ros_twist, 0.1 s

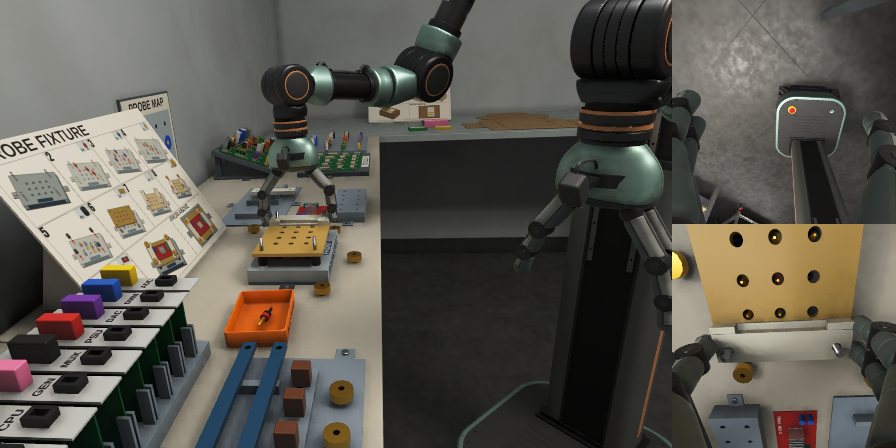R 506 -333 66, 1 4 -100, 73 -68 -2, 107, tips 0 -64 146, 12 60 147, -12 60 147. L 484 182 114, 0 0 -100, 0 -100 0, 126, tips 0 75 145, 12 -74 147, -12 -74 147. Base. Camera 941 364 348, -56 -75 -35, -79 61 -5

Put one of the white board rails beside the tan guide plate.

right_twist: {linear: {x: 0.000, y: 0.000, z: 0.000}, angular: {x: 0.00, y: 0.00, z: 0.00}}
right_gripper: {position: 0.115}
right_thumb: {thumb_x: 0.000, thumb_y: -0.024, thumb_z: -0.003}
right_index: {index_x: 0.000, index_y: 0.025, index_z: -0.001}
right_middle: {middle_x: 0.000, middle_y: 0.025, middle_z: -0.001}
left_twist: {linear: {x: 0.000, y: 0.000, z: 0.000}, angular: {x: 0.00, y: 0.00, z: 0.00}}
left_gripper: {position: 0.126}
left_thumb: {thumb_x: 0.000, thumb_y: 0.000, thumb_z: 0.000}
left_index: {index_x: 0.000, index_y: 0.000, index_z: 0.000}
left_middle: {middle_x: 0.000, middle_y: 0.000, middle_z: 0.000}
cmd_vel: {linear: {x: 0.000, y: 0.000}, angular: {z: 0.00}}
